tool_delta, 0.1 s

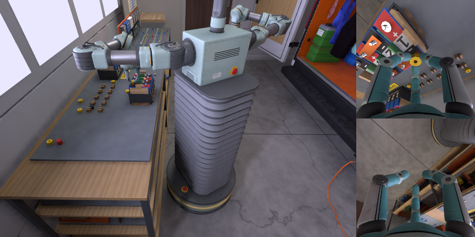R 393 497 1399, 0 100 0, -98 0 -18, 34, tips 0 -25 146, 22 12 147, -22 12 147. L -277 566 1038, 0 100 0, -19 0 -98, 22, tips 0 19 147, 17 -10 147, -16 -10 147. Base. Camera 729, 1 64 77, 100 -1 0

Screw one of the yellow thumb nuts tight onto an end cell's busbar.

R500500500500500500501t500500500i500501500m499500500 L500500500500500509484t500491496i488507494m511507494 B500500500
